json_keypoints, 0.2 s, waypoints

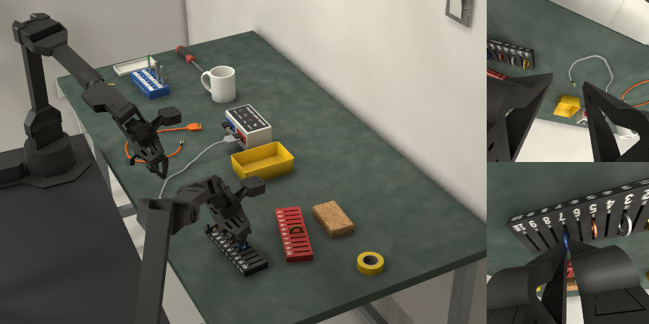R 419 -40 49, 36 3 -93, -16 99 -3, 2. L 289 167 163, 35 6 -94, -15 99 0, 40. Camera -90 -1452 1292, 29 78 -56, 93 -37 -4
{"right": {"points": [376.0, -43.1, 160.8, 420.5, -51.2, 49.1, 417.0, -29.0, 48.4]}, "left": {"points": [247.6, 160.4, 275.1, 284.6, 196.8, 162.7, 293.4, 137.3, 162.5]}}

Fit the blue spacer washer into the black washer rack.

{"right": {"points": [376.4, -40.6, 155.8, 420.3, -48.1, 44.0, 417.2, -28.4, 43.2]}, "left": {"points": [247.7, 160.4, 275.0, 284.7, 196.6, 162.7, 293.6, 137.3, 162.5]}}
